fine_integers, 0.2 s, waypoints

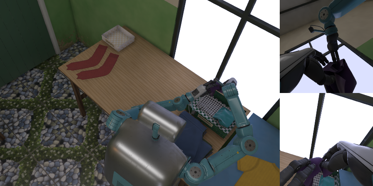R 660 -117 353, 23 39 -89, 95 -30 11, 0, tips 17 40 124, 21 55 125, 5 55 124. L 622 -71 334, 87 -45 -21, -19 10 -98, 47, tips 15 -17 124, 21 -78 125, 4 -80 125. Base. Camera -381 -228 1538, 48 33 -82, 60 -80 3
65996,-11699,35319,-23112,-17366,-6345,28,1652,3953,12363,2147,5468,12535,464,5493,12448,62172,-7102,33351,-10597,17467,-14094,4704,1519,-1704,12435,2114,-7830,12541,422,-7987,12540,0,0,0

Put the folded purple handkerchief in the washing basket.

66009,-11700,35294,-23111,-17365,-6346,0,1752,5781,11632,1971,4175,12020,480,4912,12160,62172,-7103,33452,-10588,17466,-14098,3920,1511,-2013,12435,2114,-7351,12541,422,-7476,12540,0,1,0
